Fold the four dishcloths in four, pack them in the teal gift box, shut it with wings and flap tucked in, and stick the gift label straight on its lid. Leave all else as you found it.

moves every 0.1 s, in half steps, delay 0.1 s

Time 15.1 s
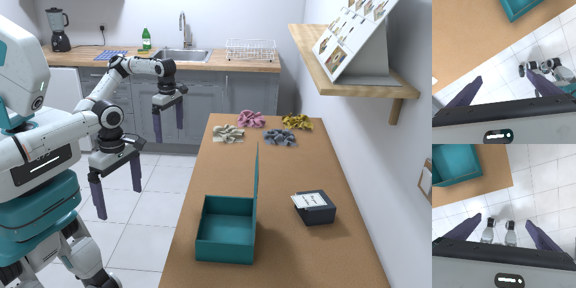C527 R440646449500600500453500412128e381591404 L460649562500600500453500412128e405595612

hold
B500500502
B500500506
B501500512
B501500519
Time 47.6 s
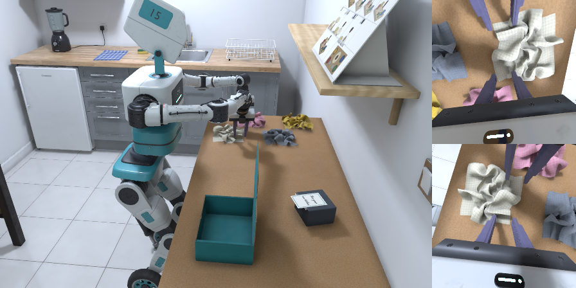C527 R536705676499594534600500504045e507633585 L540706708500600500400500501044e482657753

R499510502499502502493 L510510504500484500494
R498512503497502501500 L511514505500478500500
R500514504498502499492 L511516505500478500491
R499516502 L510516504500482500500
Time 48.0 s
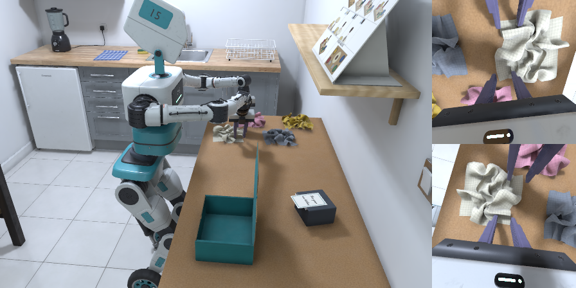C527 R536707676499594533600500504038e506634586 L541708709500600500400500491038e482658752

R500516500 L508516502501486498500
R500514500 L504514500501492498500
R499512502 L500514500
R500512500 L500514500
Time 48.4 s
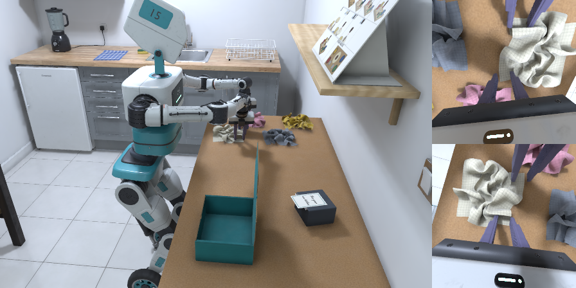C527 R536710677499594533600500503034e506636586 L543711710500600500402500480035e482659752

R500512500 L500512500
R500510500 L500510500
R500508500497500501500
R500508500 L499506502
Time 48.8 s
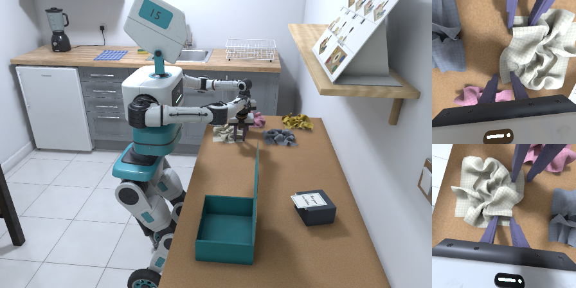C527 R535712677499594533600500503034e506637587 L543713710500600500402500480035e482660752

hold
hold
R500508500500500500497 L500506500500500500497
hold
hold
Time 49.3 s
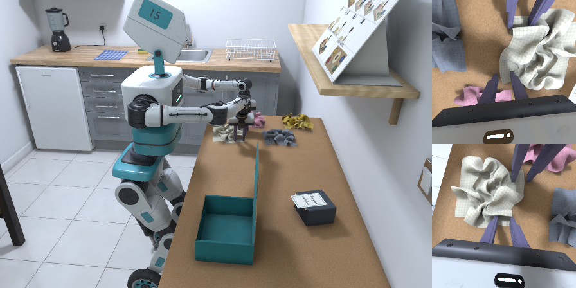C527 R536712677499594533600501503034e506637587 L543713710500600500402500480035e482660752

hold
R500508500499500497497 L502506501500500500497
hold
R503508499 L502506501
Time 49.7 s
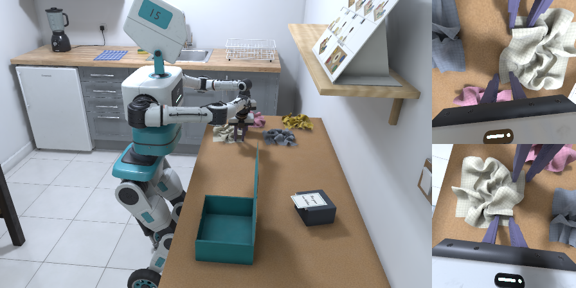C527 R535712677499594533600500503028e506637587 L543714709500600500402500480030e482660751

hold
R503508499500500500497 L502506501500500500496
hold
hold
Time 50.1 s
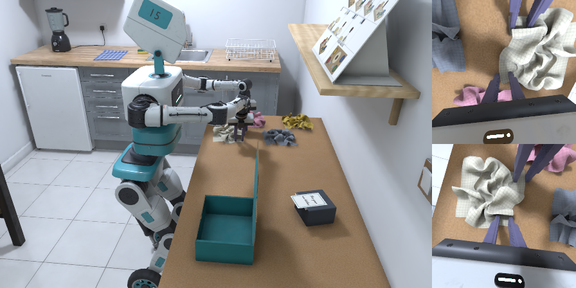C527 R535712677499594533600500503026e506637587 L542714710499600500402499480026e482660751

R503508499498500499500
R503508499498500499497 L502506501499500497497
hold
R504508500499500497497
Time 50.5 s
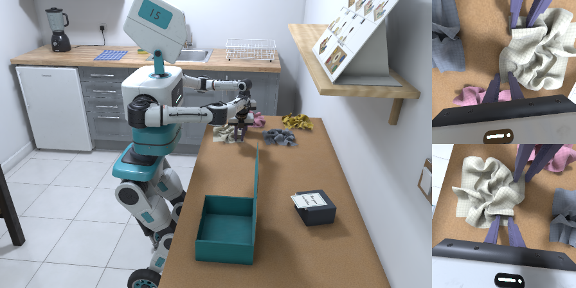C527 R535712677498594533600501503023e506637587 L542713709500600500402500480023e482660751

hold
R506508499498500499497 L502506501500500500497
hold
L502506501500500500497
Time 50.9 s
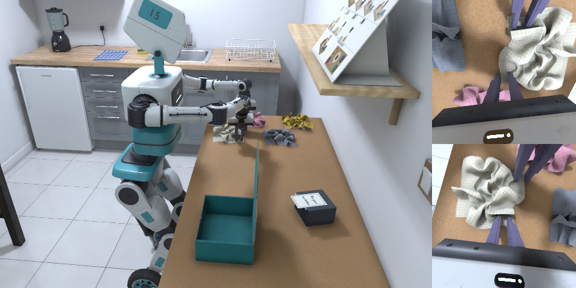C527 R535712677498595533600501503018e506637587 L542714709500600500402500480021e482660752

hold
R503508499501500498497 L502506501500502500497
R503508499501500498508
hold
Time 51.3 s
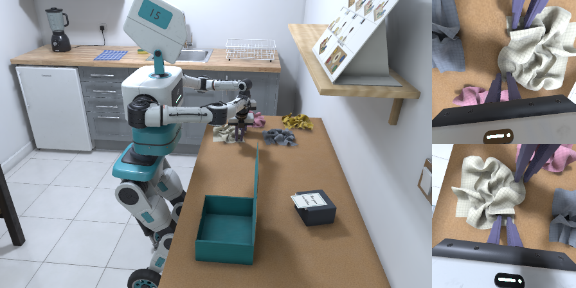C527 R535712677499594533600500503016e506637587 L542714710499600500402499480016e482660751

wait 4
L502506501501500498497
hold
hold
hold
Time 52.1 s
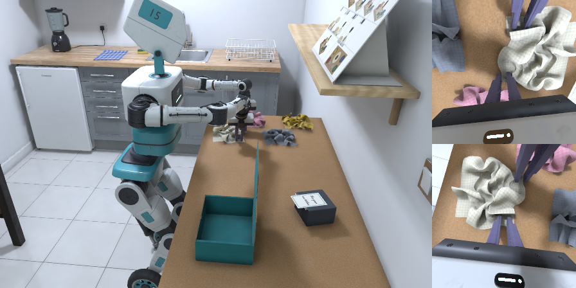C527 R535712677499594533600500503017e506638587 L542714710500600500402500480016e482660751

hold
hold
L502506501500500500496
hold
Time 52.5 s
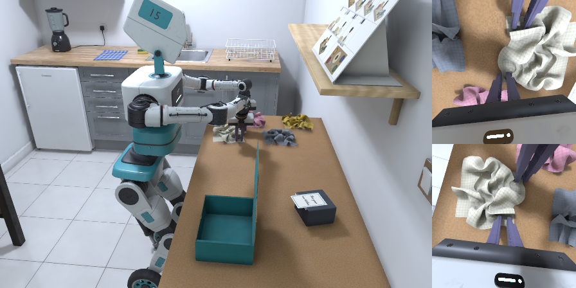C527 R535712677499594533600500503017e506638587 L542714710500600500402500480009e482660751

hold
hold
L502506501498500499497
R503506499
Re501492503 L502506501500500500504
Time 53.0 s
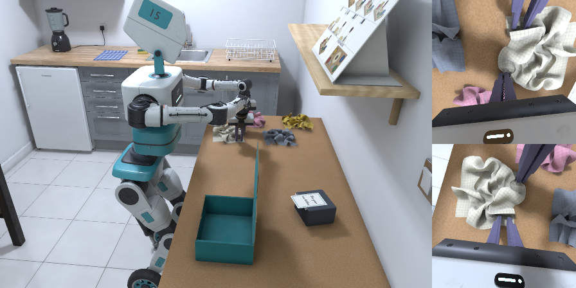C527 R535712677499594533600500503017e506638587 L542713710500600500402500480004e482660752

hold
R503506499498500499500 L502504501500500500495
hold
hold
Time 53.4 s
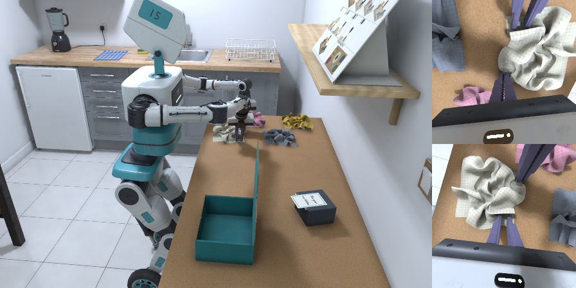C527 R535712677499594533600500503017e506636587 L542713709499600500402499480004e482660751

hold
hold
hold
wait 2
R501506494 L501502498
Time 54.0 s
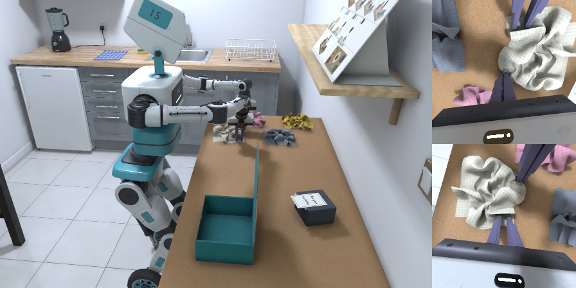C527 R535712677499594533600500503017e506636587 L542713710500600500402500480002e482660752

R502506489 L502498497
R502506482 L501496494
R501506475 L501492491
R501504472 L500492488
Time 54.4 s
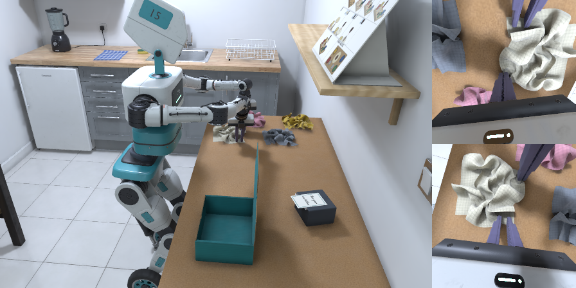C527 R535713675499594533600500503016e506636585 L543713709500600500402500480002e482660751

R500504469 L499494486
R499504467497500501500 L500496484
R500504462496502500500 L500498481500502500500
R501506456491502499500 L500500477500504500500e510496495
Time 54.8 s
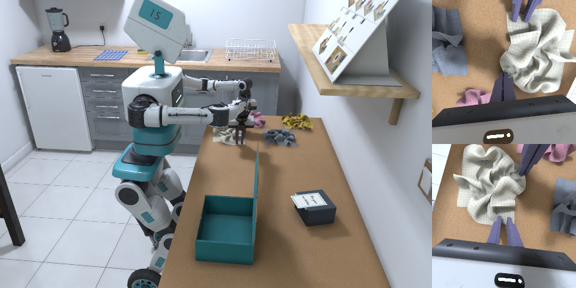C527 R535713669499595532600500503016e507636579 L543711705500600500402500480002e484660750

R503506450488502500500 L500500474500504500500e515490495
R501506444486504501500 L498500468500506500500e515496491
R502506440486506501500 L499500464500506500500
R502506440483504501500 L500500462500508500500
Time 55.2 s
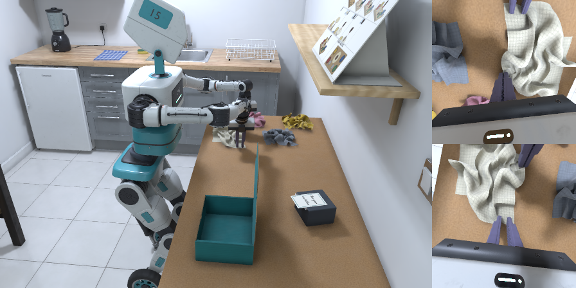C527 R536713658500597525600500500016e508633574 L542711699500600500401500484002e487660748

R502506443483504501500 L500500462500508500500e521500485
R500506446486504501500 L498500461500508500500e522492488
R501506449486504501500 L499498460498508499500
R501506452486504501500 L499500460500508500500
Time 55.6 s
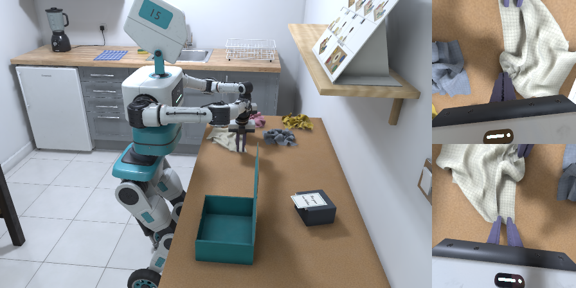C527 R536713647501599515600500497016e508630569 L542711691500600500401500490002e492660745

R500506453487504502500e500484488 L498500461500508500500e521498480
R499506455487504502500 L499500464500508500500e522486488
R498506457488504500500 L499500467500508500500
R502506459490504501500 L499500471499508502500
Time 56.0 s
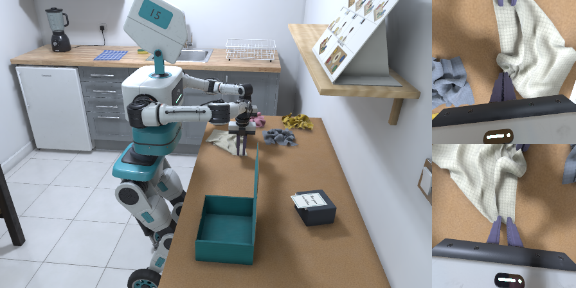C527 R536713638500600507600500494016e508627567 L542711682500600501400500496002e496659741

R502506462490504501500 L500500474499506502500
R500506469492504502500 L499500478500504500500
R499506478493502500500 L499500486500504500500e508494495
R499506486 Le504490500
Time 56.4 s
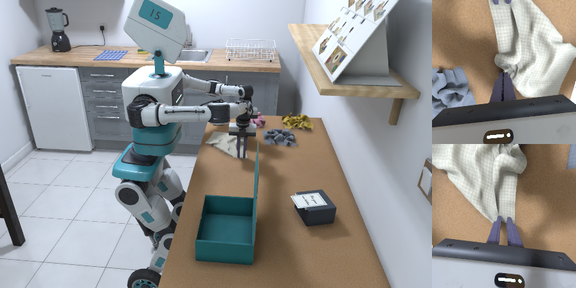C527 R536713632500600502600500491016e508626564 L541711677500600501400500500002e499660737

L501500498
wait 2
R500500496
R499496497
R500490500
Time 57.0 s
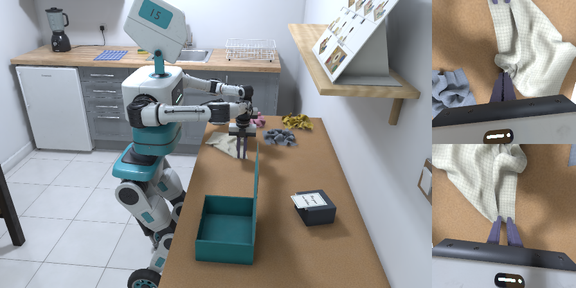C527 R536713631500600500600500491016e508626564 L542711677500600500400500501002e500659737

R501484503500500500507
R505484503500504500500
R508486502500506500514
R511488502500508500500
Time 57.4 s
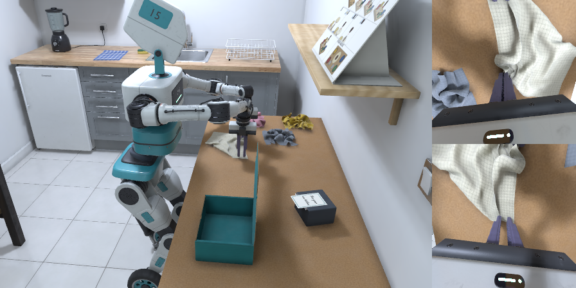C527 R536711631500600500599500490024e508624564 L542711677500600500400500501002e500659737

R512488503500512500506
R512490503500512500500
R511494502500508500500
R504496500500504500500
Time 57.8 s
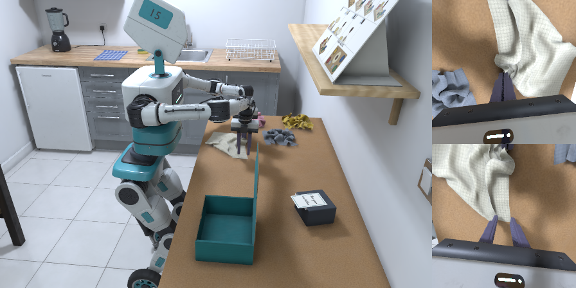C527 R539708632500600500598500482036e508624565 L542711677500600500400500501002e500659737

hold
R500500500
hold
R502502501500498500500
R503506499500484500500
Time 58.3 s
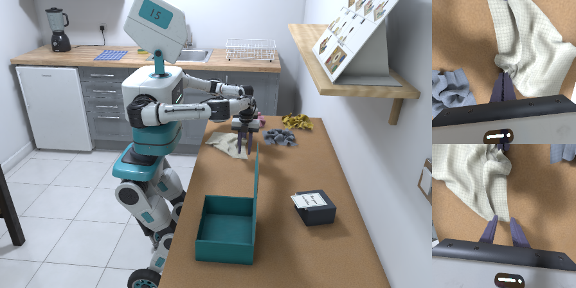C527 R540707632500600500598500480036e508624566 L542711677500600500400500501002e500659737

R504512498500470500497
R504514498500466500500e501504503
R503514499500470500500
R502514501500482500500
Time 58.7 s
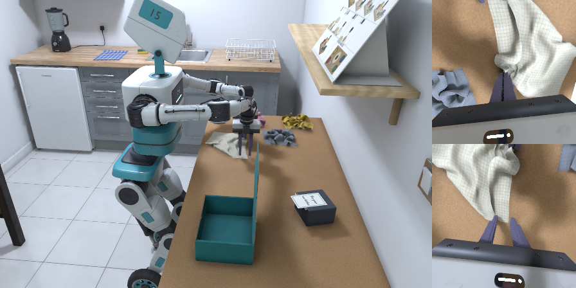C527 R540710631500600500600500498036e508625566 L542711677500600500400500501002e500659737

R501516498
R501514498
R500512500
R500510500
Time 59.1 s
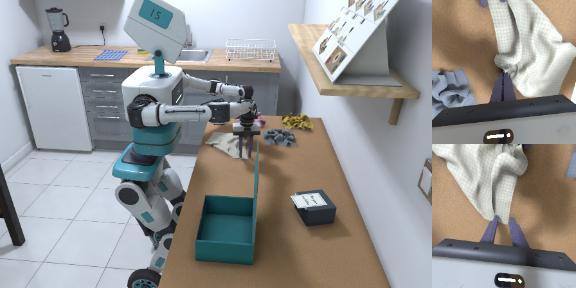C527 R541713631500600500600500506033e508627566 L542711677500600500400500501002e500659737

R500506500
R500506500 L500502500
R500506500500500500497
hold
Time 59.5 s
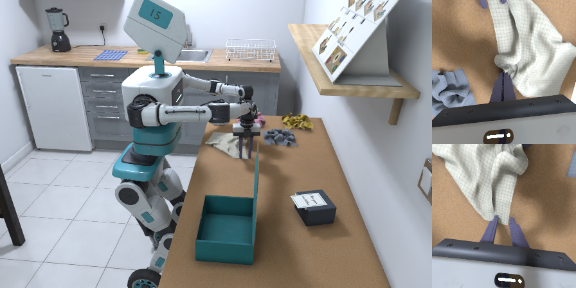C527 R541714632500600500600500506033e508627567 L542711677500600500400500501002e500659737

hold
R500506500499500497496
hold
R503506499500500500497
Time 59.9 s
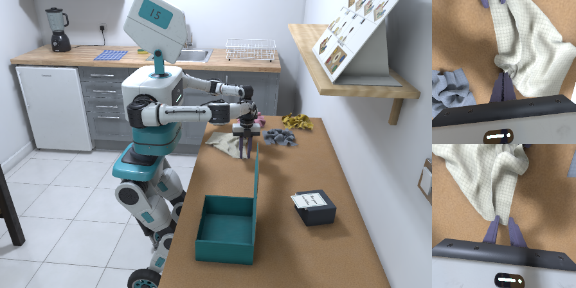C527 R540714632500600500600500506027e508627567 L541711677500600500400500501002e500659737

R503506499500500500500
hold
R501506498499500497496
hold
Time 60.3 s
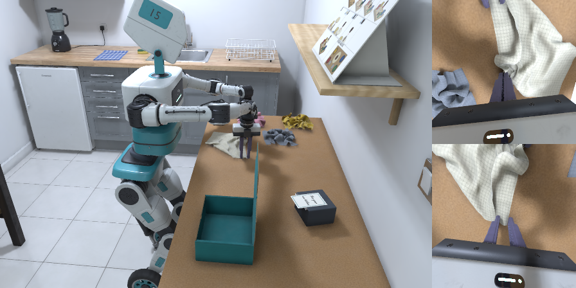C527 R540714632499600500600501506021e508627567 L541711677500600500400500501002e500659737

hold
hold
R503506499501500498496
hold
hold
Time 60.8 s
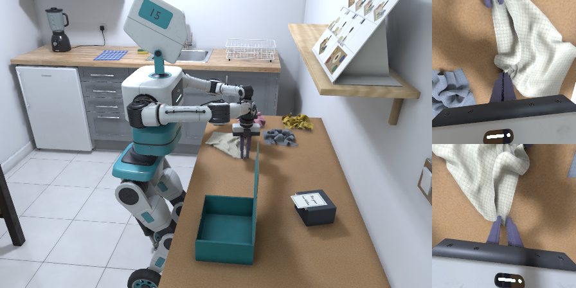C527 R540714632500600500600500506017e508627567 L541711677500600500400500501002e500659737

hold
R503508499500500500497
hold
R503506499499500497497
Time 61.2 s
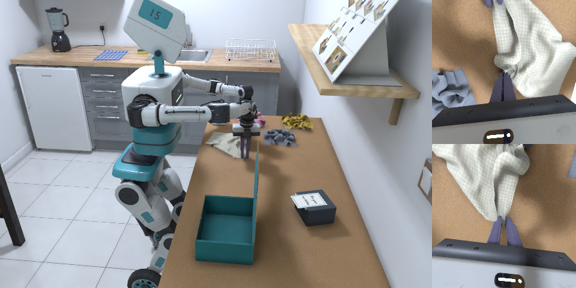C527 R540714632499600500600501507015e508627567 L541711677500600500400500501002e500659737

hold
R504506498499500497497
hold
R504506498500502500497
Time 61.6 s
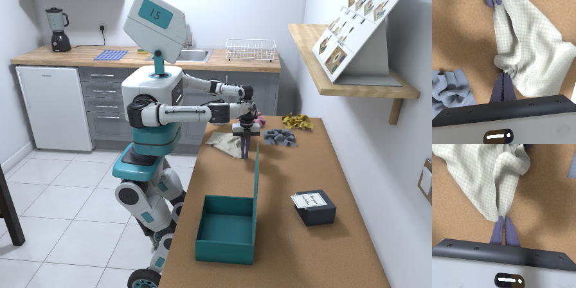C527 R540714632500600500600500507008e508627567 L541711677500600500400500501002e500659737

hold
R503506499500500500505
hold
R503506499499500497495
hold
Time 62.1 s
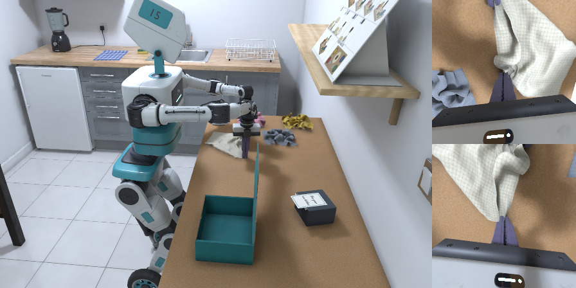C527 R540714632499600500600501506003e508628567 L541711677500600500400500501002e500659737

R501506498
hold
hold
hold
